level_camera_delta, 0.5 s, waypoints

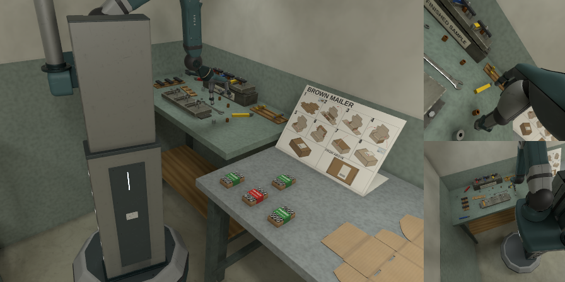R 67 579 1409, 21 98 -5, 82 -15 56, 57, tips 15 -2 124, 15 96 125, 6 44 74. Base. Camera 1536, 2 50 87, 100 -4 0

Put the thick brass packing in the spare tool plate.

R543491505497500501499t500500500i500500500m500500499 B500500500
